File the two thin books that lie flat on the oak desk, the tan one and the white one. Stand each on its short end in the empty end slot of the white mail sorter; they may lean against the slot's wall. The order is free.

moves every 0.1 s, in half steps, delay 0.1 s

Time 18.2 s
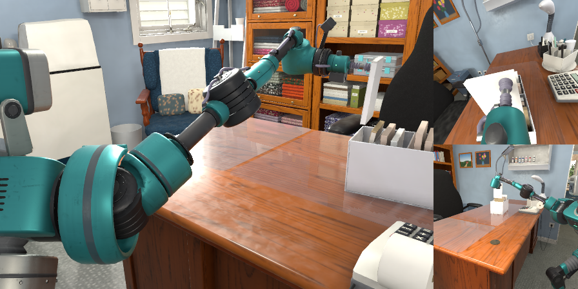C519 R587533462584509446446503416000e506540431

R500566500500502506500
R497570501500502506500
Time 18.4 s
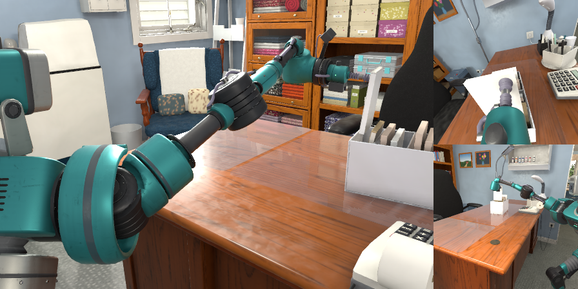C519 R587540462584510446446501416000e508541429

R500570500498500506500
R501570498498500506500
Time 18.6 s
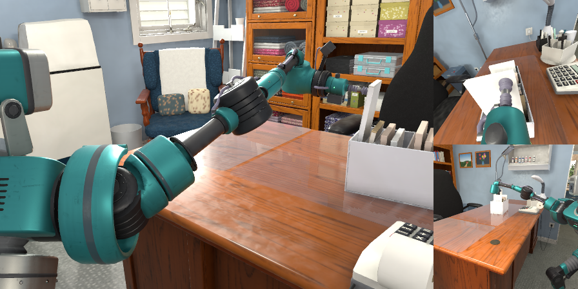C519 R587547462583511446445500416000e511543427

R498568499500500506500
R498564499
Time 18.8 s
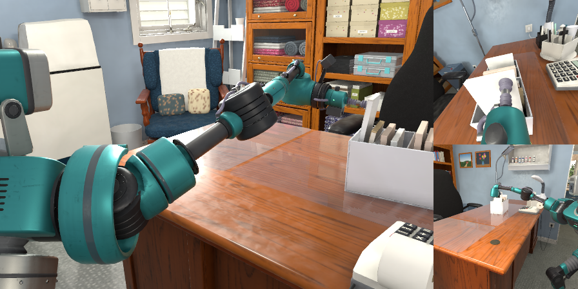C519 R586557462583513446446498416000e514547425

R500560500499498504500
R500552500499498504500
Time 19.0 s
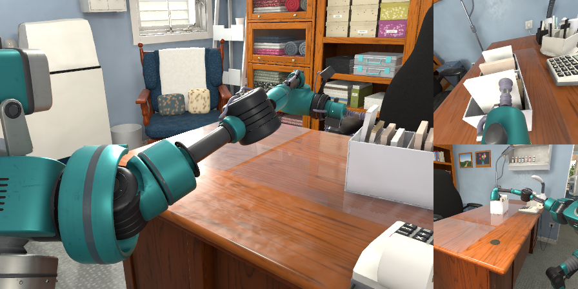C519 R586562462583513446446497416000e515548425

R498542499499500504500
R498530499
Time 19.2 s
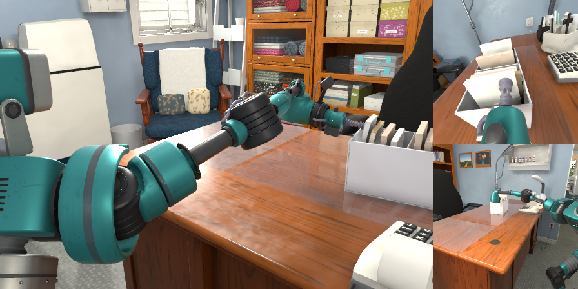C519 R586569462583514446446496416000e516551424

R498522499499500502530
hold
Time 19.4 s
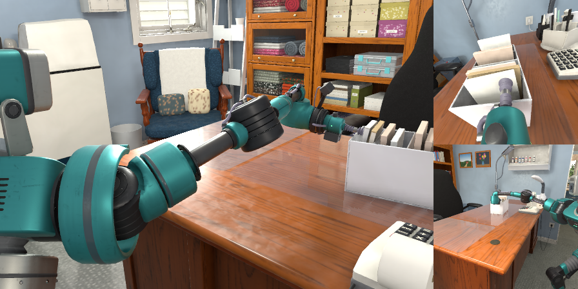C519 R586571462583514446446495416000e516552424

hold
hold
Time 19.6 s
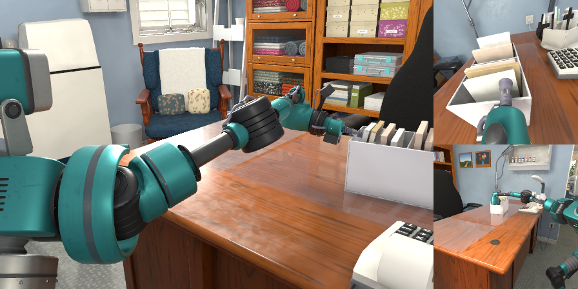C519 R586572462583515446446495416040e516552424

R500500500
hold
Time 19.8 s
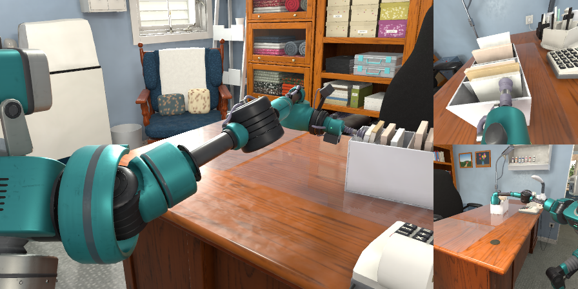C519 R586572462583515446446495416040e516552424

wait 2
R484492509
R467480522502500501500
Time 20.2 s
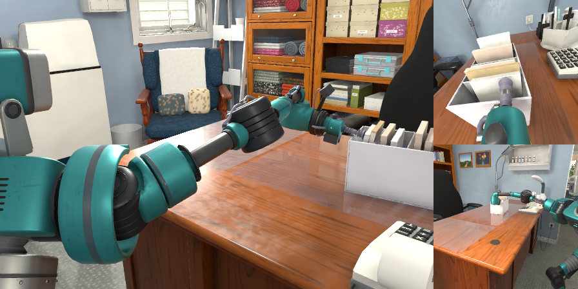C519 R586571462583515446446495416040e516552424

R453468532510498508500
R448462535522498516500
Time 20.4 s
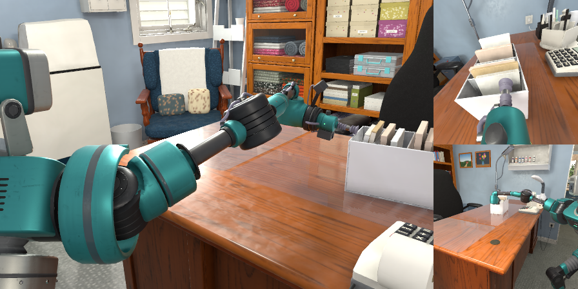C519 R581569465583516447447496416040e515551425

R456462529533498522500
R468464525538498526500
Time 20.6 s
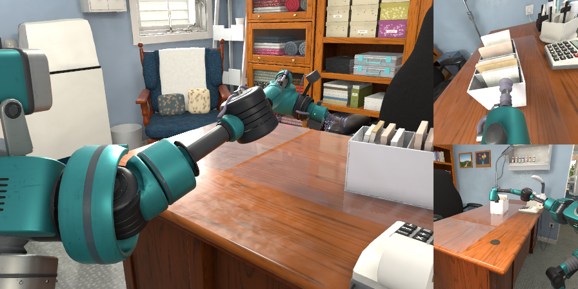C519 R574563469581532451448502415040e513546425

R478466520541496527500
R481468519541494527500
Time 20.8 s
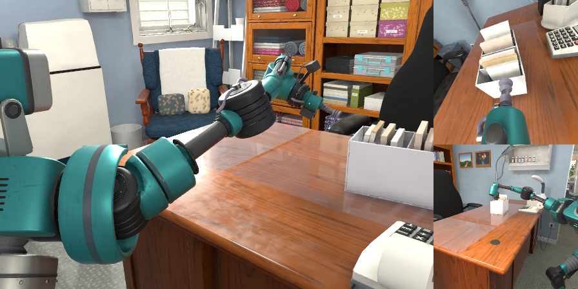C519 R572561471579543456448508415040e513544425

R485470514536494523500
R490472511533494522500
